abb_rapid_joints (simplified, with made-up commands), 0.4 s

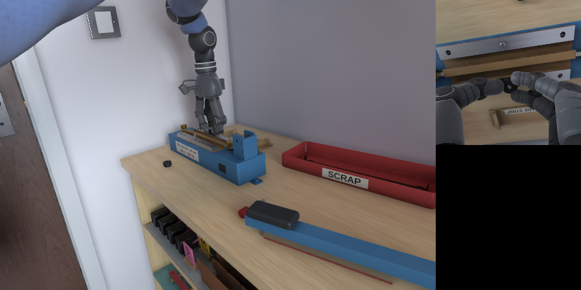R joints 121 8 -115 95 -68 28 101, 748 96 77, 0 -1 -100, 26 96 -1, 10, tips 0 -18 158, 15 13 160, -15 15 160. Torso joints 456. Camera 263 -569 339, 56 75 -35, 77 -62 -10
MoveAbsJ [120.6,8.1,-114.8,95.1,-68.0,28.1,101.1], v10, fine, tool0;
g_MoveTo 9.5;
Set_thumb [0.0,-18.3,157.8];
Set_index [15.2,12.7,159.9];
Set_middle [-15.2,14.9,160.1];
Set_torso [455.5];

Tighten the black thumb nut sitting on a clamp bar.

MoveAbsJ [119.1,8.8,-112.8,94.8,-69.8,27.0,116.3], v20, fine, tool0;
g_MoveTo 0.0;
Set_thumb [0.0,0.8,146.7];
Set_index [15.2,-0.1,151.9];
Set_middle [-15.2,-3.5,149.4];
Set_torso [456.7];
